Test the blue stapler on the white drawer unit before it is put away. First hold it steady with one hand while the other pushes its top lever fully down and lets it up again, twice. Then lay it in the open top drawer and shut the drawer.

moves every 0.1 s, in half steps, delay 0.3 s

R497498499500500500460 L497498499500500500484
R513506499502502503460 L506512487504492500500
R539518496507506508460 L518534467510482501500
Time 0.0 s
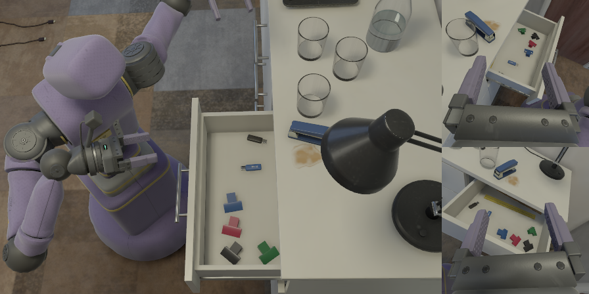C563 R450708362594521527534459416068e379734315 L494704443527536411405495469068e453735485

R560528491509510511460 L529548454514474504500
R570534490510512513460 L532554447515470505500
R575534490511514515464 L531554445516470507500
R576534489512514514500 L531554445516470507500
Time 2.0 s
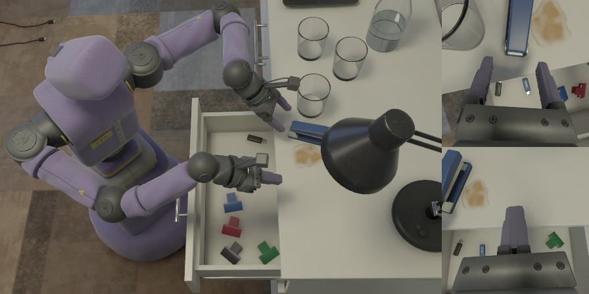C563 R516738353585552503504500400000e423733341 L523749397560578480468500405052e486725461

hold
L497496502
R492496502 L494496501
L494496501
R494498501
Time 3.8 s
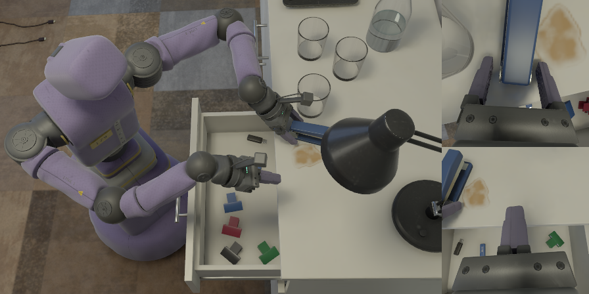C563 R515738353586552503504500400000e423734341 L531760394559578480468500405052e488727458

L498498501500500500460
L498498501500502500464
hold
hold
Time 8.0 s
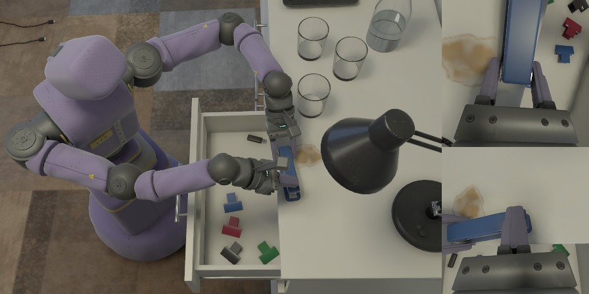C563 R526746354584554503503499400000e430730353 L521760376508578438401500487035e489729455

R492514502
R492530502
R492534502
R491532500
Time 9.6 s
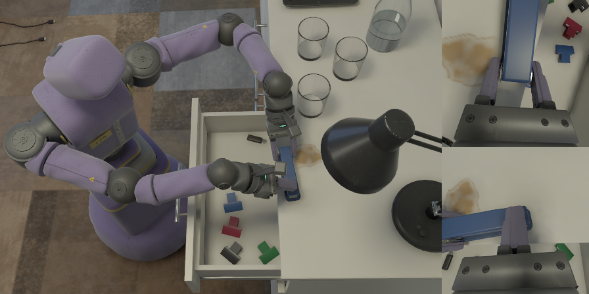C563 R525751354584554503503500400000e429734352 L521760377508578438401500487035e489729455

R492504502
R491522500 L497498502
R491530500
R492532502
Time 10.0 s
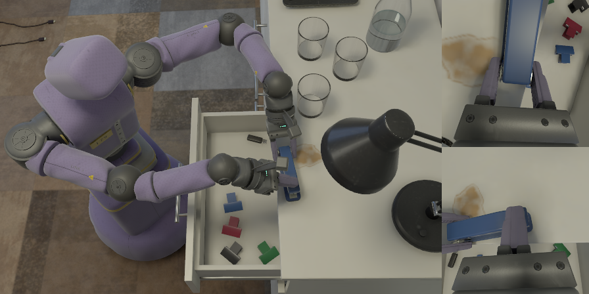C563 R525746354584554503503500400000e430731352 L521760376508578438401500487035e489729455

R493530504
R494528501
R495528503 L497498499
R496524505
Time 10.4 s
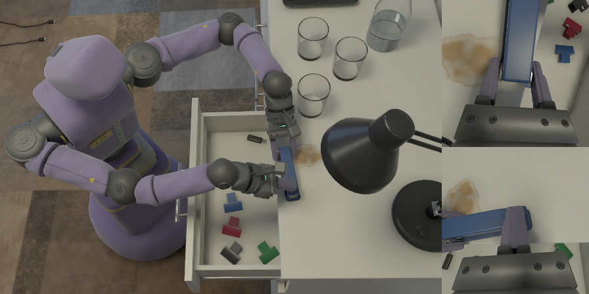C563 R525751354585553502503499400000e429734351 L521760377508578438401500487035e489729455

R496508505
R496488505
R496468505
R493454504
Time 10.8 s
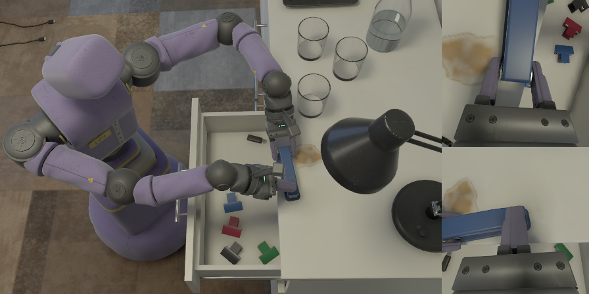C563 R525752354585552502503499400000e429735351 L521760377509578438401500486035e489729455

R490468503
L496498500
hold
hold
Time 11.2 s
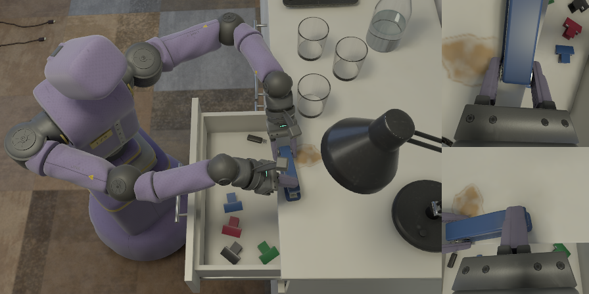C563 R525746354584554503503500400000e430731352 L521760377508578438401500487035e489729455

R463504500499500503500
R429514501499500507500 L493496499
R407522502501498511500 L478486494499502498500
R395528505500498512500 L465476490
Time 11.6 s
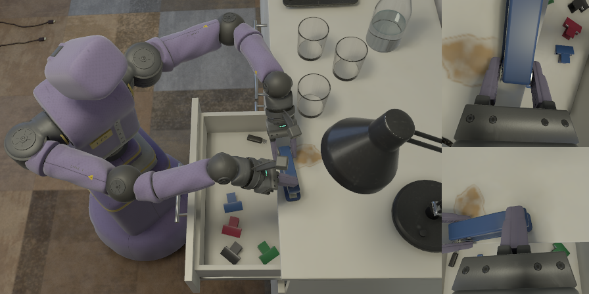C563 R524745354584555502503500400000e429730352 L521760377508578438401500487035e489729455

R387530504500498512500 L453478490497502499500
R391528502501498513500 L448486490496504500500
R400526502501500513500 L465494495
R413524501500500512500
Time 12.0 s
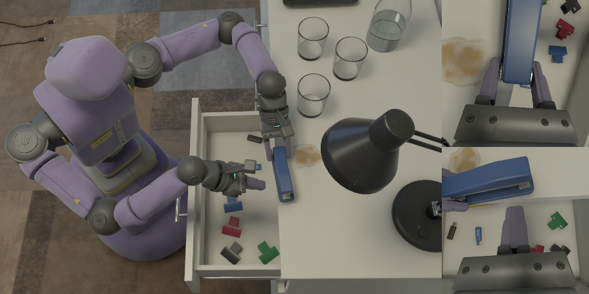C563 R504750354580560502504499400000e418739336 L516757375508578437401501488035e489728455

R448514502
R482504501
hold
hold
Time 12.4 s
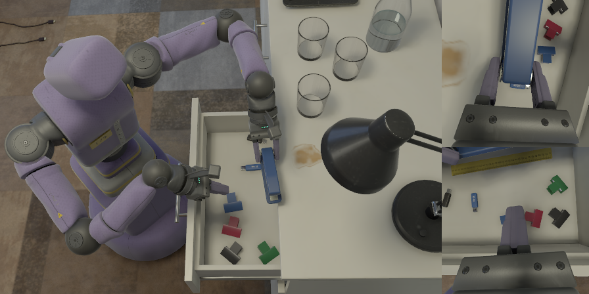C563 R484755354575566502504499400000e405745327 L511756374507577436401500490035e488728457

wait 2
R498500501
R500500500
hold
R498498501
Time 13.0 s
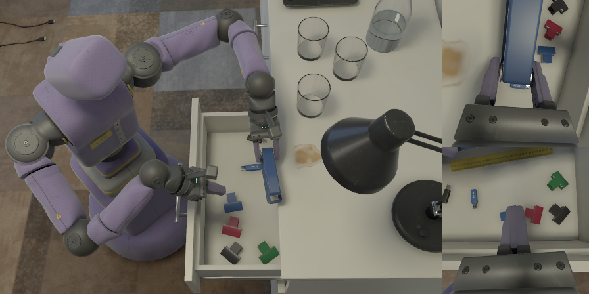C563 R484756354574567503504500400000e404746326 L511756374507577436401500489035e488728457

hold
hold
R463508500500500504500 L473516497
R427518500500498509500 L451536495
R408524500499498510500 L456556500500498500500
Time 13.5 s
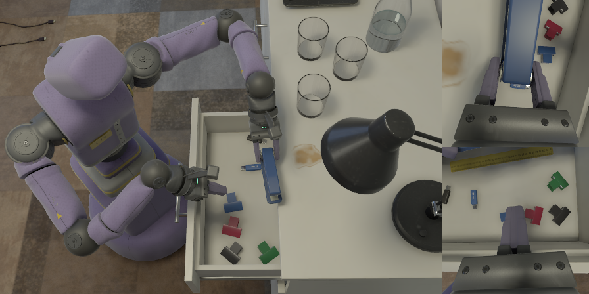C563 R484756354574567503504500400000e404746327 L511756374507577436401500489035e488728457

R403532500500498512500 L473574501500494500500
R414540503501500513500 L486586503500494500500
R430546506501500513500 L493590504502494499500
R448558509500500512500 L498592504502492499500e510520481
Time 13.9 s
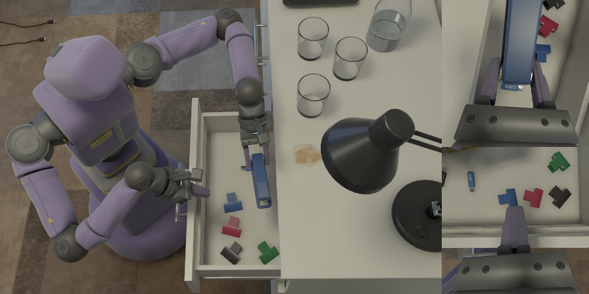C563 R471759354571570503505499400000e396748323 L504764373507577436401500489035e487728458

R466568513499502507500 L499588505500492500500
R477566516499502505500 L500568504500494500500
R484556516 L499552505
R491534512501500502500 L499536503500498500500
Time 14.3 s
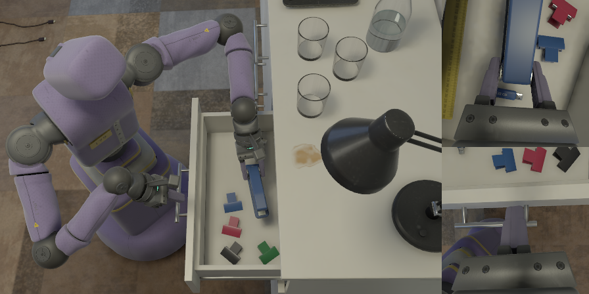C563 R456770355565576503505500400000e384753322 L502785374511577438401500483035e488732457

L499522503500498500500
hold
R497498499 L497502502
hold
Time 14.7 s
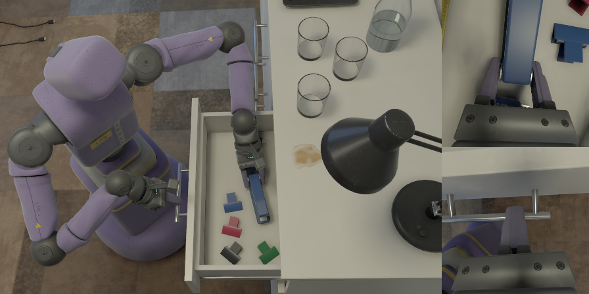C563 R453782358563578502504500400000e380759325 L503798374512577438402500480035e489736454

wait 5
R500498500
hold
hold
hold
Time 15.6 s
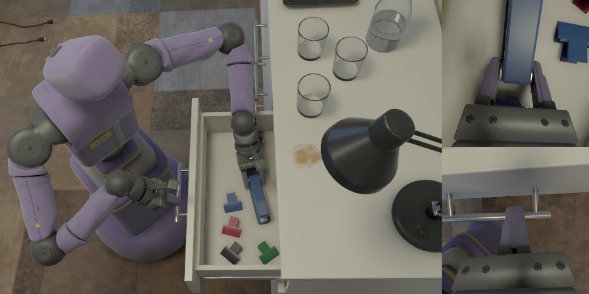C563 R453782358563578503504500400000e380759325 L503798375513578438402500480035e489737454

L498498501
hold
hold
R497500502
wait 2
R498498501
hold
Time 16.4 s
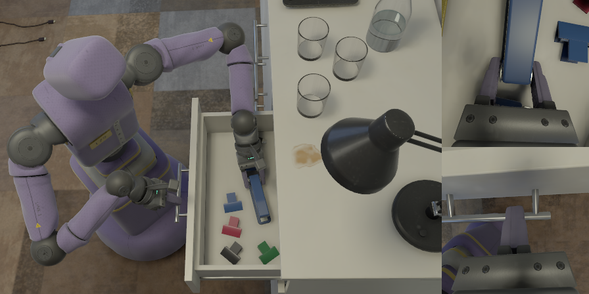C563 R453782358563578503504500400000e380759325 L503798375513578438402500480035e489737454

L496498500500500500516
hold
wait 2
L497494499
L499474498
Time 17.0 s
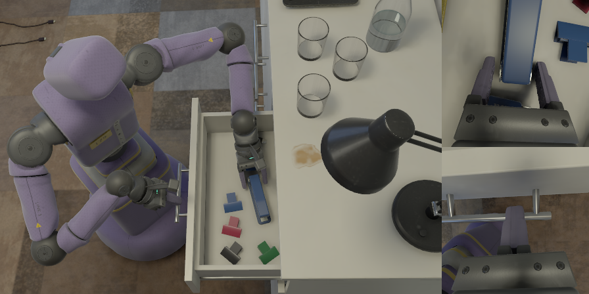C563 R453782358563578503504500400000e380759325 L503798375512578438402500480051e489737454

L497454499499502498500
L493438504499506498500
L492424509500506500500
L488416516500506500500
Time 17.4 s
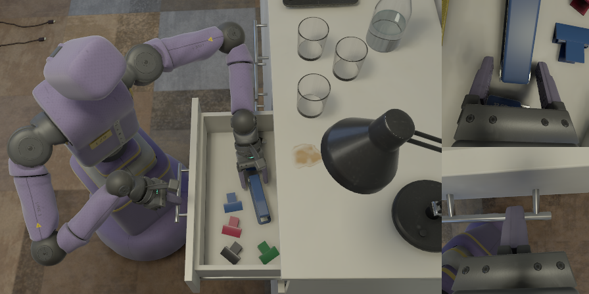C563 R453782358563578503504500400000e380759325 L503796374513578438402500480051e489736454

L488410523500506500517
L486406529500508500500
L485406530500508500500
L485414530498508501500
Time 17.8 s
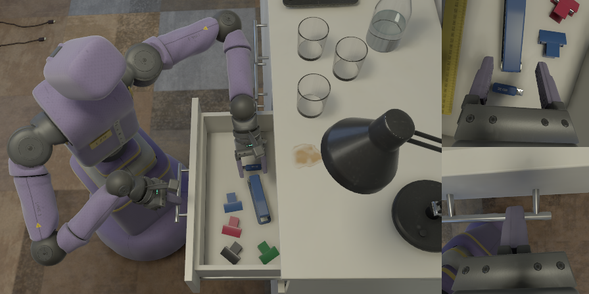C563 R453782358563578503504500400000e380759325 L502780377510577437401500484051e486730460

L486428524498506501500
L492458514500504500500
L496488505
hold
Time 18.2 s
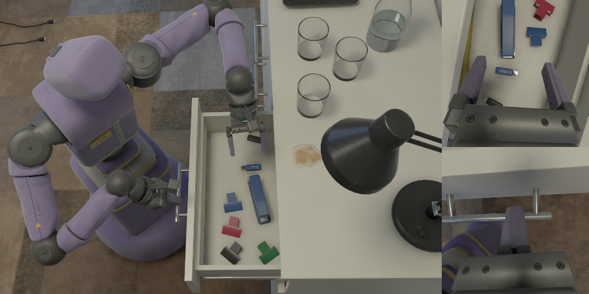C563 R453782358563578503504500400000e380759325 L499760383507577437401500489068e481724468

hold
R521498500
R544498500
R562498499
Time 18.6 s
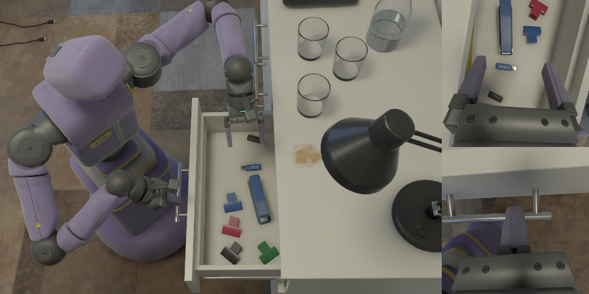C563 R453782358563578503504500400000e380759325 L498755385506577437400500491068e479723469

R575498499
R589498498
R591498499
R591498499 L497498499
